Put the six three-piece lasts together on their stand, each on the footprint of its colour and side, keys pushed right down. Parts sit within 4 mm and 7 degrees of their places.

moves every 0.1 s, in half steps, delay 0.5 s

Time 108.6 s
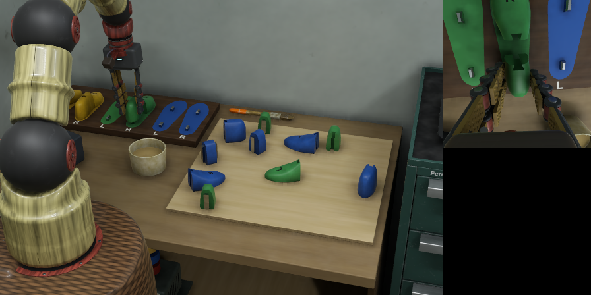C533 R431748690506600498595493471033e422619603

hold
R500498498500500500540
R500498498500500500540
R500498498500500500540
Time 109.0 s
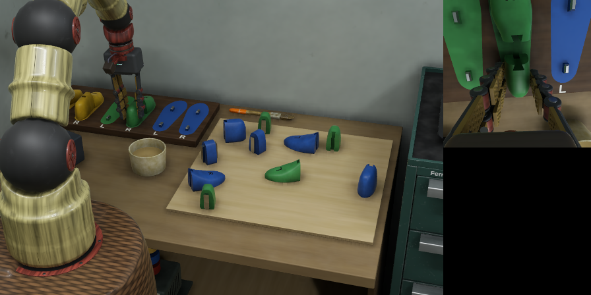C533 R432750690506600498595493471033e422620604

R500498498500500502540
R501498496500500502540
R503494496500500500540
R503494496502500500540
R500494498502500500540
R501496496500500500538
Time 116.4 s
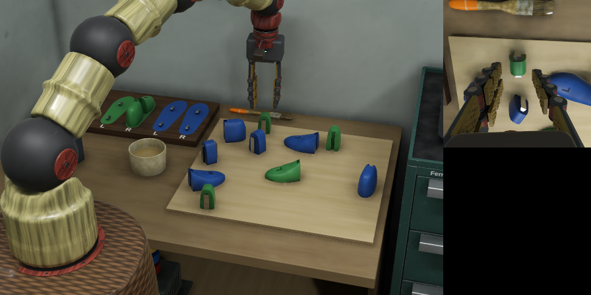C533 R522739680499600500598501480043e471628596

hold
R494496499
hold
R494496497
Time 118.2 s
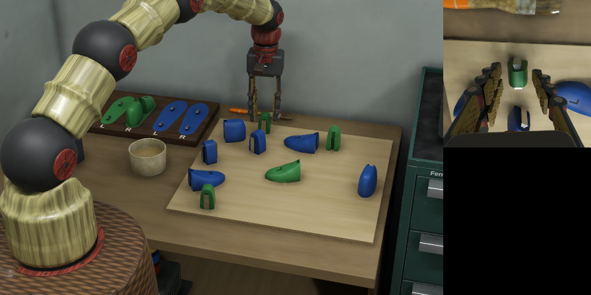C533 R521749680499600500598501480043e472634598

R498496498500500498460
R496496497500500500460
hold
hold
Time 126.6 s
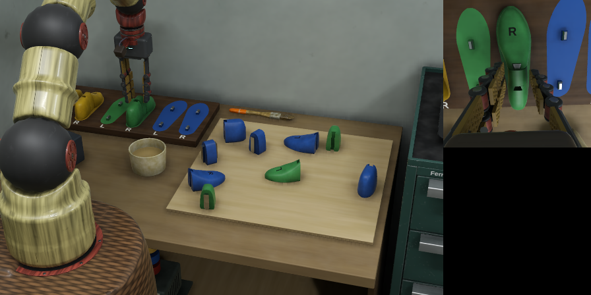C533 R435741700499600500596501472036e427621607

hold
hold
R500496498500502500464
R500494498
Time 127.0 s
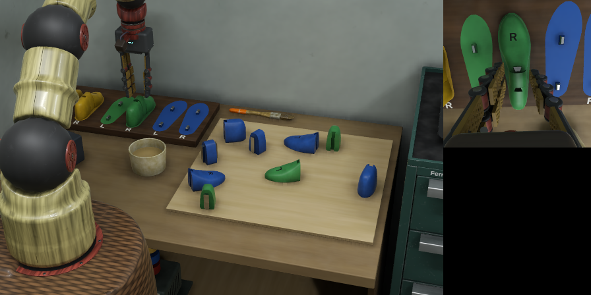C533 R436740701499600500596501472036e427622607

hold
hold
R503500496
R503502496
R501504496
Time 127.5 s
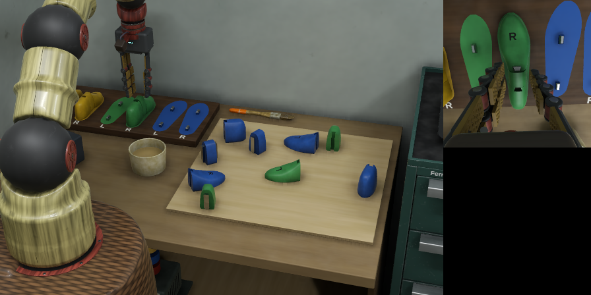C533 R436740701499600500596501471036e427622607

R500506498
R501512496
R501518492
R501528490
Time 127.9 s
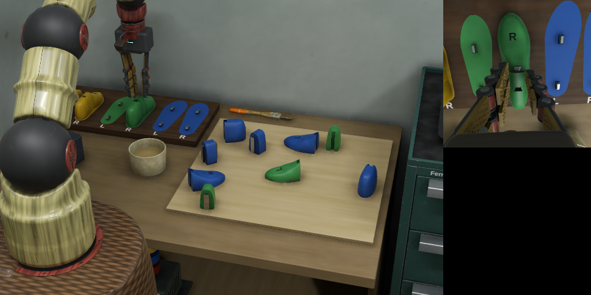C533 R436740701499600500596501471015e427622607

R501534490
R501536490
hold
R501528492
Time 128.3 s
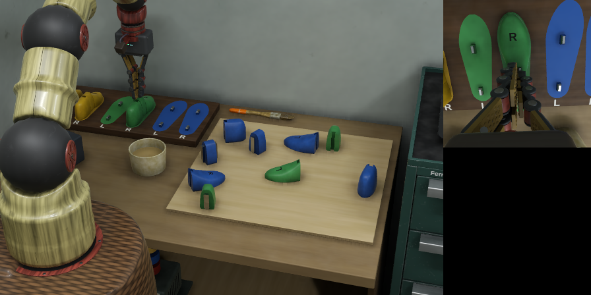C533 R435742701499600500596501471000e427623608

R503516494
R503508496
R503500496
hold
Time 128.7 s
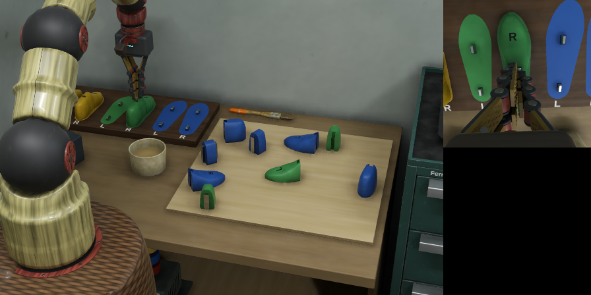C533 R435742701499600501596501471000e427624608

hold
R507486491502498498540
R516470484502498498540
R541456465502492500540
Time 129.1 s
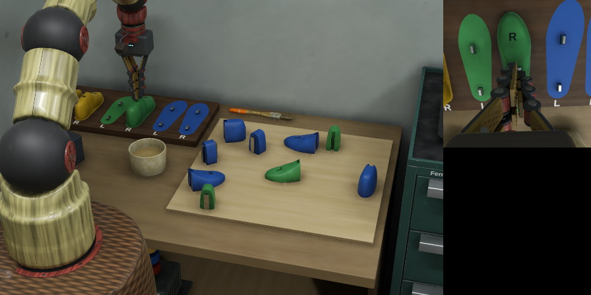C533 R436742701499600499596501471000e427624608

R568452446500482500540
R585460433500464500540
R590474429500452500540
R590484429500446500540
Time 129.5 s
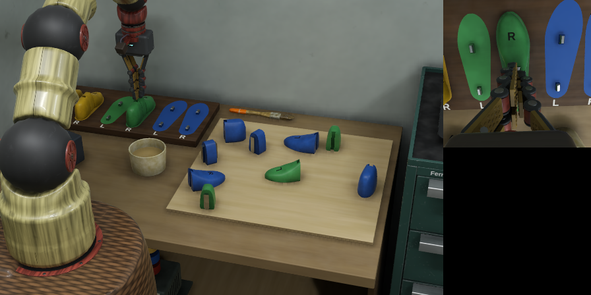C533 R437740700500600500596500472000e427621606

R590490429498444500540
R590492429498442498500
R590494427498442498500
R590494427500442498500
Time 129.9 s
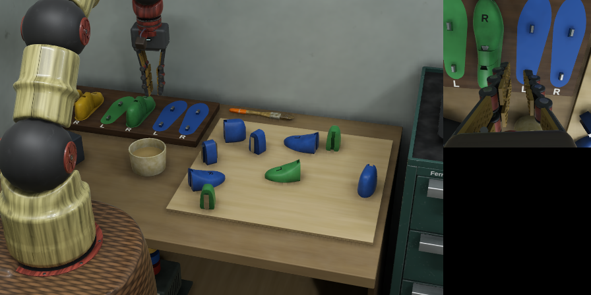C533 R452733688499600501600501494027e435610598

R590494429500444500500
R590496427498444500500
R590496429498444498500
R590496429500442498500
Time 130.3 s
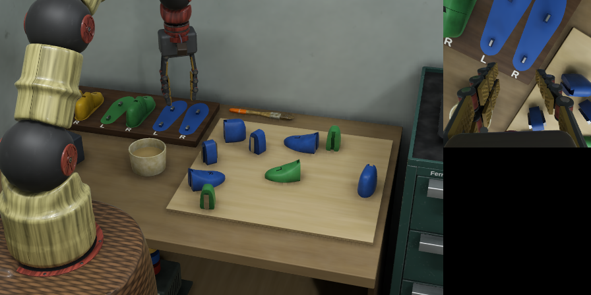C533 R470732674499600500594500534063e443603590

R588496429500442498500
R590496429498444498500
R588496429498444498500
R588498429498444500500
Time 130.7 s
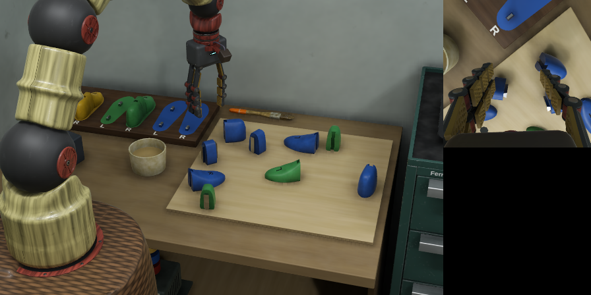C533 R489731659499600500573500568067e452599582

R588502429500444500500
R588508429500446498500
R586514431500452498500
R572524441498468498500
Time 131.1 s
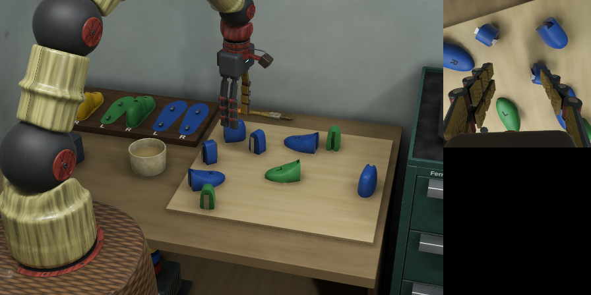C533 R507731645499600500541500591067e461598575

R556532455498484498500
R532532472500494498500
R514522488500498498500
R501510496
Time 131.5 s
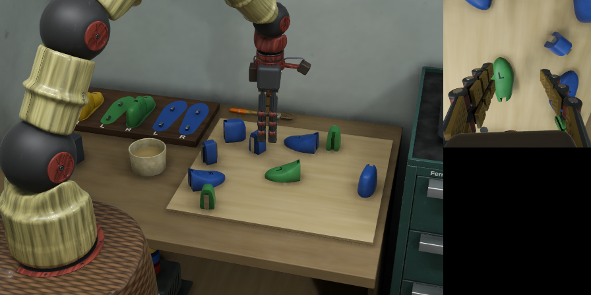C533 R526733630499600500504500600067e471599568

hold
hold
hold
hold
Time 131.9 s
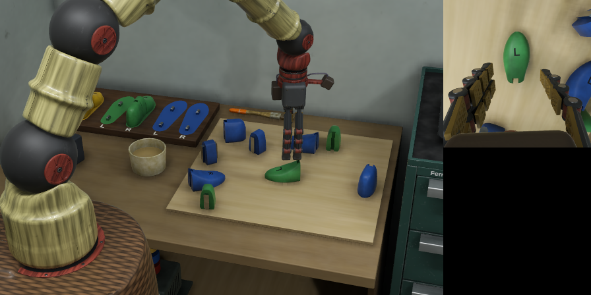C533 R534740624499600500496500600067e477603567

hold
R496496499
R494494501
hold
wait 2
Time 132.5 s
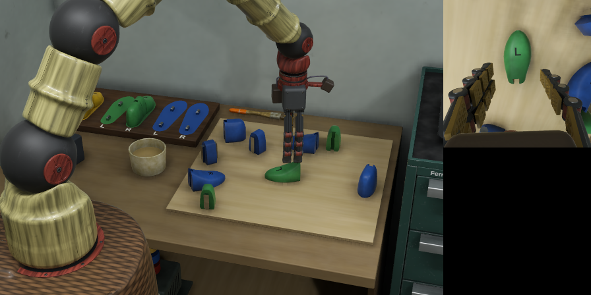C533 R534741624499600500496500600067e477603567

R498508498
R498520498
R498538498
R500548500
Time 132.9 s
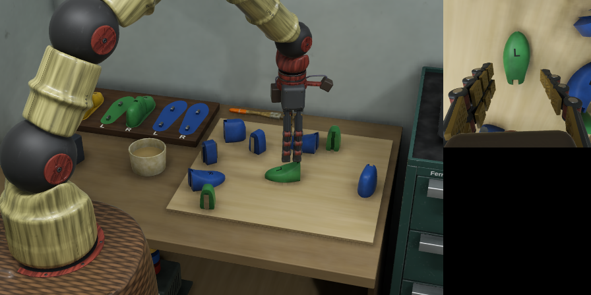C533 R534740624499600500496500600067e476603567

R498554498
R498548498
R496534497
R496518499
R498506500
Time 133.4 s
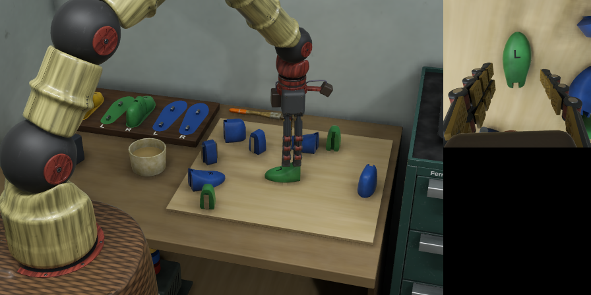C533 R534746624499600500496500600067e479607569

hold
R498496498
hold
R496496497498500500460
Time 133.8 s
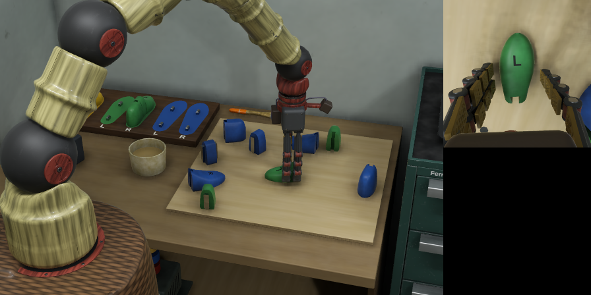C533 R534756624499600500496500600067e481612571

R498496498498500500460
R498496500500500500460
Re505500507
hold
R498496498500500500460
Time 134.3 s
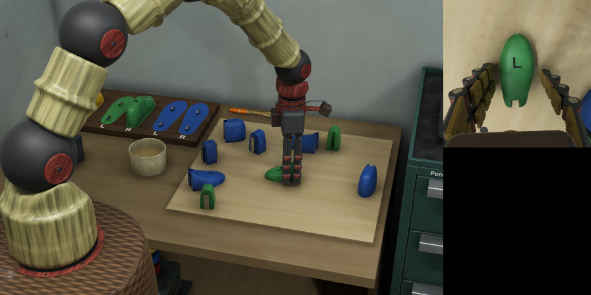C533 R534756624499600500496500600067e481613572

R498496498500500500460
R498496498500500500460
R496496499500500498490
R496496499500500498490
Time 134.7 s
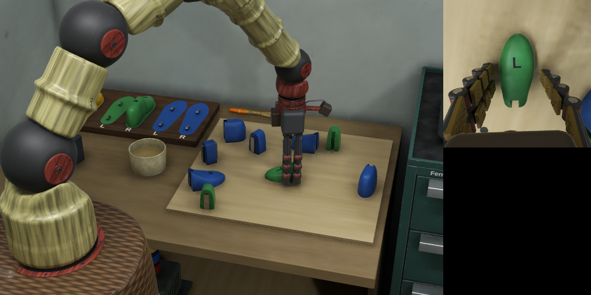C533 R534756624499600499496501600063e481612572

R496494499500500500490
R496482499
R492462503
R471438518500504500500
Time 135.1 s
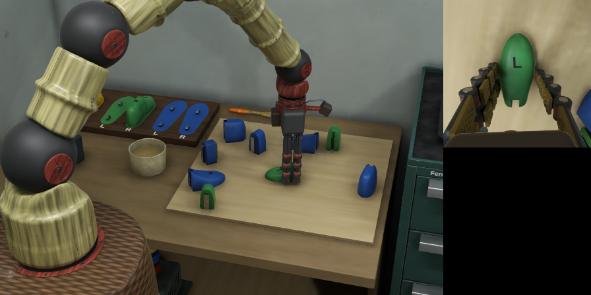C533 R534756624499600499496501600051e481612572

R449424536500510500500
R426430555500522500500
R415446564500534500500
R408462569500544500500
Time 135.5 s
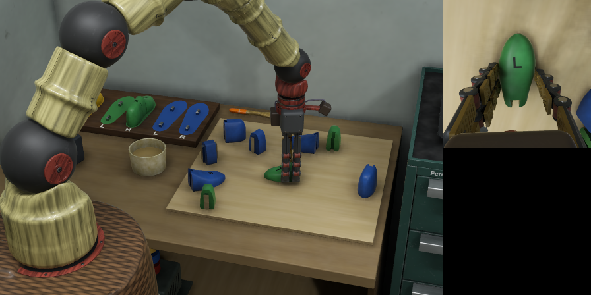C533 R534755624499600499496501600050e480610571

R408472571500548502500
R406478570502550502500
R406484570502550500500
R404486570502550500500
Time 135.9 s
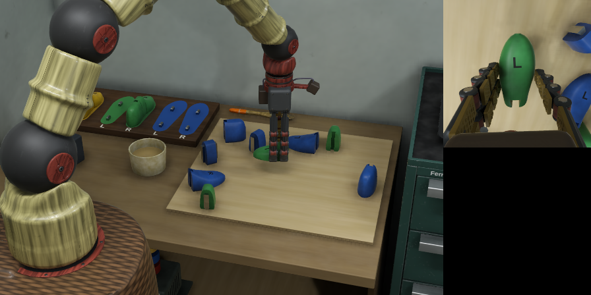C533 R523742633500600499507501600050e469602573

R404488572502550500500
R404488572502550502500
R404488570500550502500
R406488570500550502500
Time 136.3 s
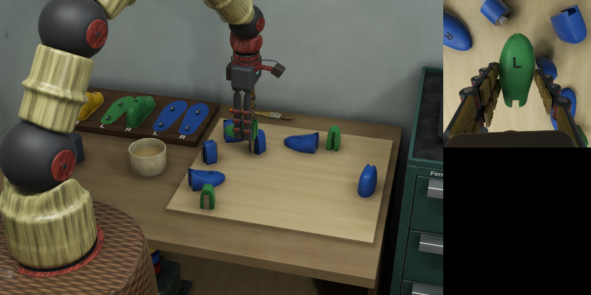C533 R504737648500600499541501591050e459601579

R406488570502550500500
R406488570502550500500
R406488568502550500500
R408488571502550502500
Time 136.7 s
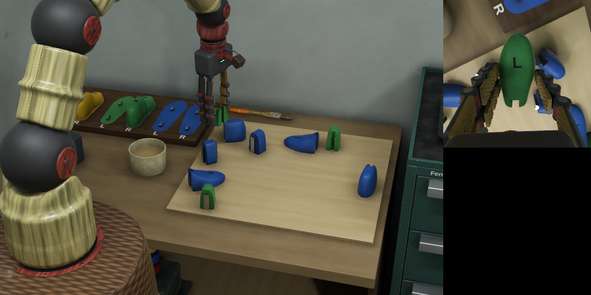C533 R484735663500600499570500571050e449602586

R408490569502550502500
R408492569502550502500
R408492571502550500500
R406498570502550500500
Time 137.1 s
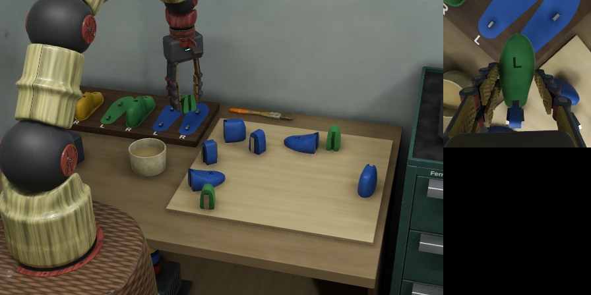C533 R465733678500600499591500542050e439606594

R408506569502548500500
R411522565502540502500
R417536562502530502500
R437552546502518502500
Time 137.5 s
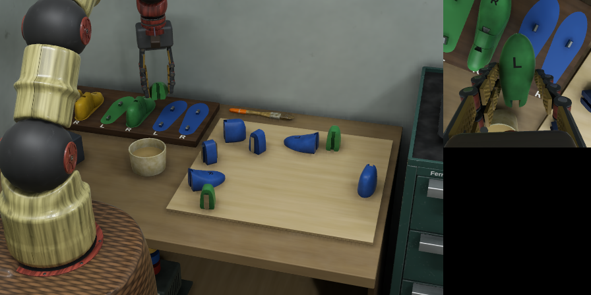C533 R446732693500600499600500508050e430614602

R462558529
R485548510
R498528500
R503510496
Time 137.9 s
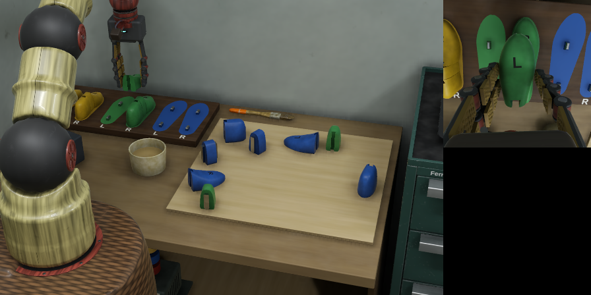C533 R427735708500600499597500477050e421628611

hold
R503498496
hold
hold
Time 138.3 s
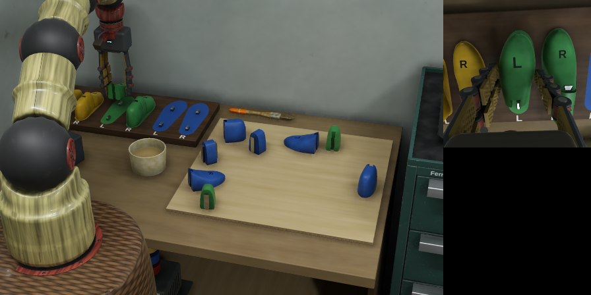C533 R419746714500600499596500471050e418638615

hold
R503494496
R505494495
hold
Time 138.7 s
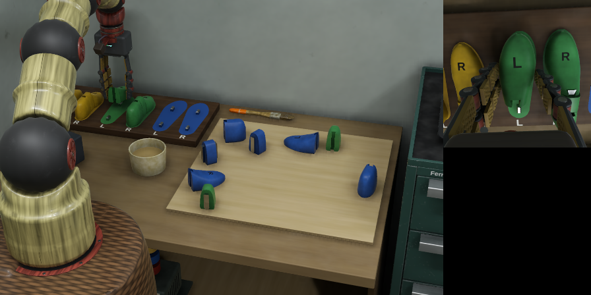C533 R419748714499600500596501472050e419638615

hold
hold
R501504496
R503510496
R503516494
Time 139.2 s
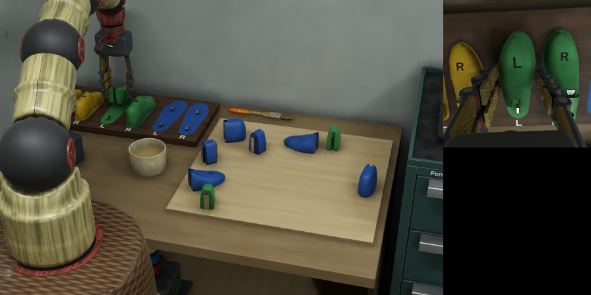C533 R420748713499600500596501472050e419638615

R503514496
R501514496
R500512498
hold
R501500496
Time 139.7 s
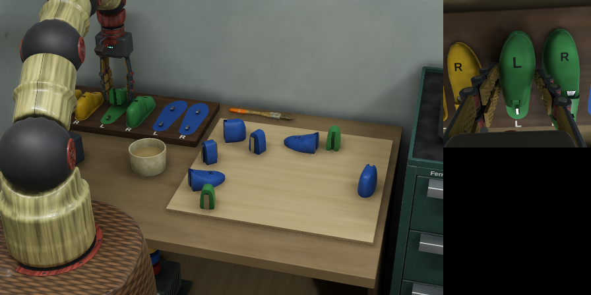C533 R420750713499600499596500472050e419639615

hold
hold
hold
hold
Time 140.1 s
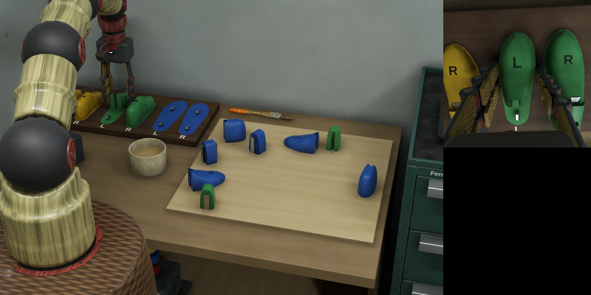C533 R420753713499600499596501472050e419642616

R503496496500500500510
R503496496500500500507
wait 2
R501496496
hold
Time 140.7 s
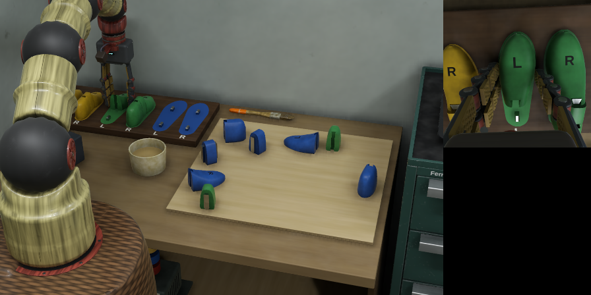C533 R420753713499600499596500472050e419641616

R501486496
R501470496
R507442495
R517412490500502500500
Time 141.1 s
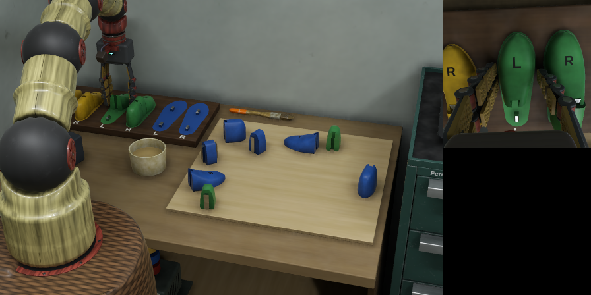C533 R420753713499600499596500472058e419641616

R543402483500510500500
R575416469500522500500
R598442460500540500500
R604462459500556500500
R602476461500564500500
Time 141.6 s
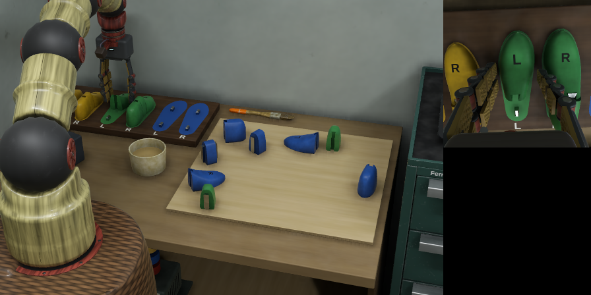C533 R421746713500600499596500472058e420635614

R600486463498568500500
R600490463500568500500
R600494461500568500500
R600496459500568500500
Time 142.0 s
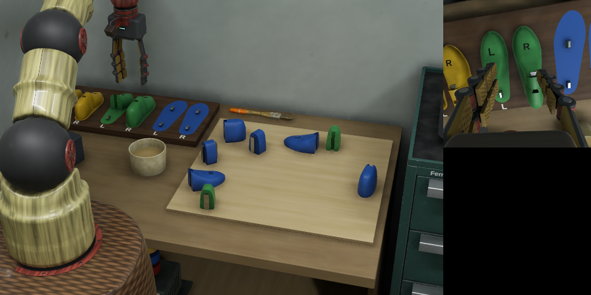C533 R436731707500600500588501453058e428622608

R600496461500570500500
R600498461500568500500
R600498461500568500500
R602498461500568500500
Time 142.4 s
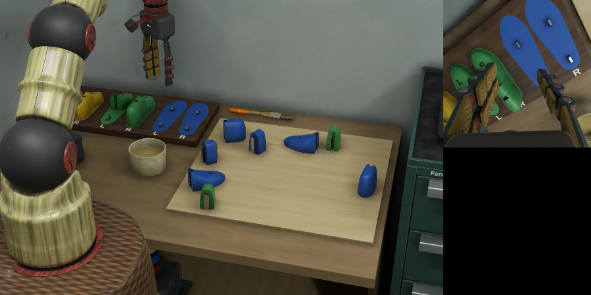C533 R457729700499600501556501417058e438617603

R602496463500568498500
R600496461500568500500
R598496460502568500500
R600498461502568500500
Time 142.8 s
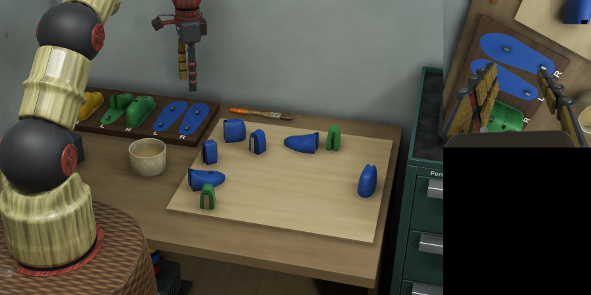C533 R477729692499600501510501401058e448616599

R600498463500568500500
R598498462500568500500
R598498462500568500500
R598498460502568500500
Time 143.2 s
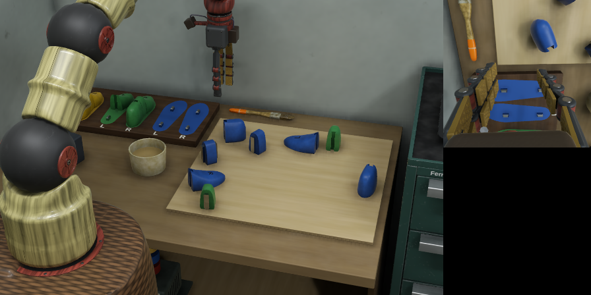C533 R498729684499600501462501408058e459616595

R598498462502570500500
R598498462500570500500
R596502462500568500500
R598506462500564500500
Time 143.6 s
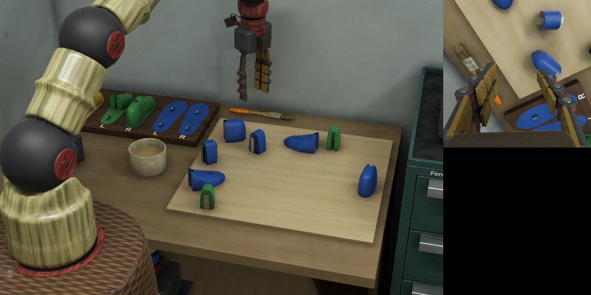C533 R519730677499600502423501437058e469619591

R600510461502562500500
R596520462502548500500
R583530464500530498500
R558534475500514498500
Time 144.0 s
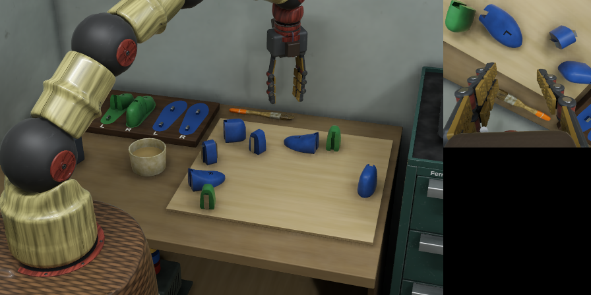C533 R539730669499600502402500481058e480626588

R528530486
R507516495
R498504498
hold
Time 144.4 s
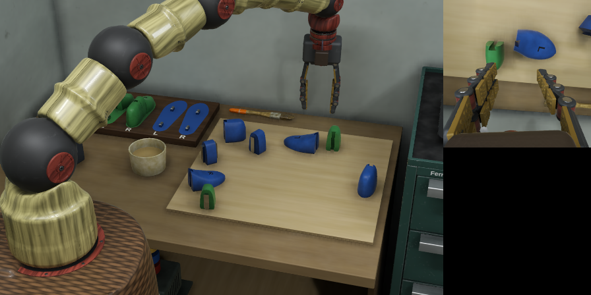C533 R560734662499600503402498520058e491637585

hold
hold
R496512497498500500486
R496528497496500499500
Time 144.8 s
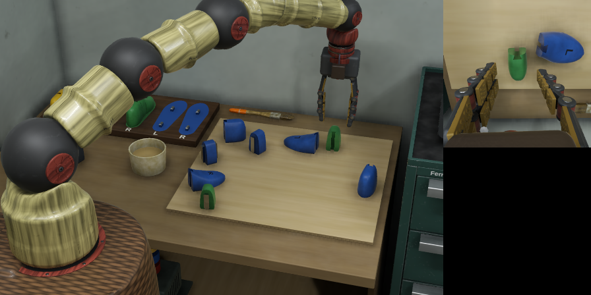C533 R566740659500600503403499524058e494642585

R496548497494500499500
R498554500496500499500
R494548497498500500500
R494528497
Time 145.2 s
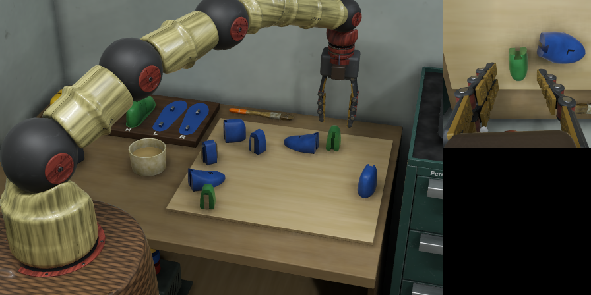C533 R566740659500600503403499524058e494643585

R496506497
hold
hold
R496496497500500500460
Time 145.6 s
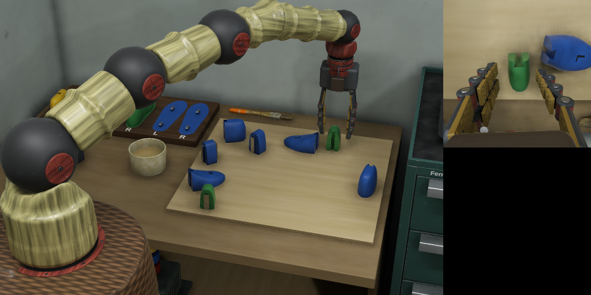C533 R566752660500600499403500524048e495653587

R496496497500500500460
R496496497500500500460
hold
hold
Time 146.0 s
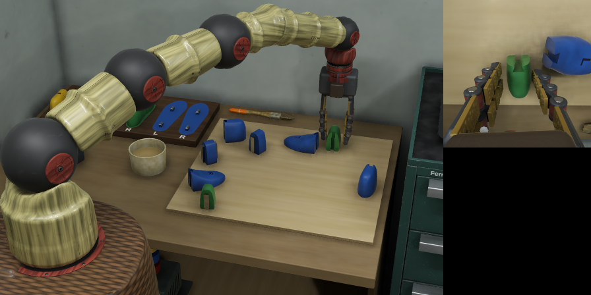C533 R566753660500600500403500524044e495654587

R495496495500500498460
R495496495500500498464
hold
hold
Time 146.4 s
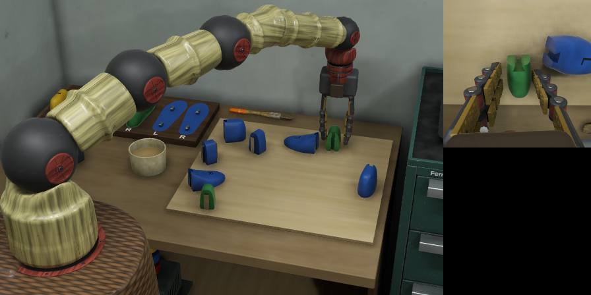C533 R566753660500600499403500524041e495655588

hold
R497492496
R497478496
R496456497
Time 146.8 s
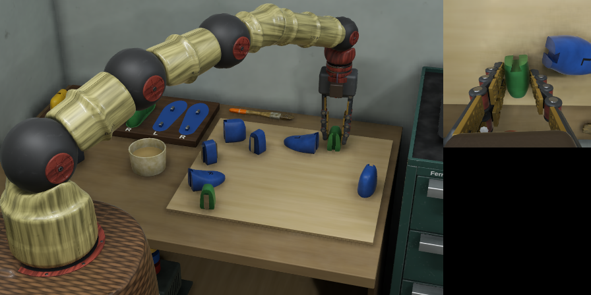C533 R566753660500600499403501524034e495654587

R492424499
R482400500500498500500
R455394506500492500500
R422410512500482502500
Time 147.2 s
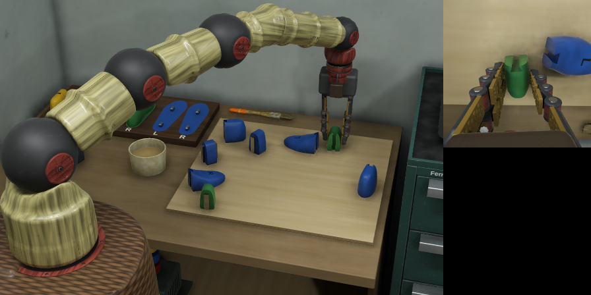C533 R566752660500600499403501524034e494653587

R401438519500466502500
R394458522500448500500
R394476520498438500500
R394484520498434502500
